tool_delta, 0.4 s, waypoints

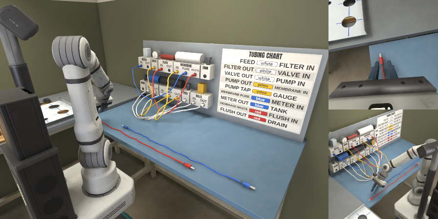R -392 463 1058, -40 80 45, 74 0 67, 22. Camera 531, -1 40 92, 100 2 0

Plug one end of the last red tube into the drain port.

R495491533507500490500
